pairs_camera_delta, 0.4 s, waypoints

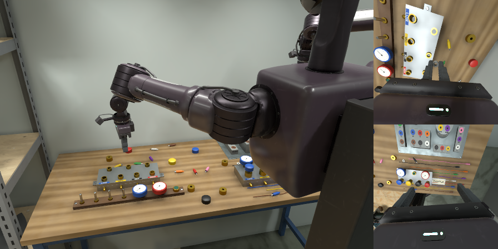R 473 -132 1070, -1 91 42, 93 -15 34, 110. L -263 100 1087, -1 90 43, -37 -40 84, 14. Base. Camera 673, 1 -91 -42

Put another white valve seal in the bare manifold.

R: position x=-2 y=+0 z=+2 rotation rx=-0.1 ry=+0.0 rz=-0.1 | L: position x=-57 y=+48 z=-75 rotation rx=-0.1 ry=+0.1 rz=-0.1 grip=-5 | base forward=+0 left=+0 turn_left=+0.0
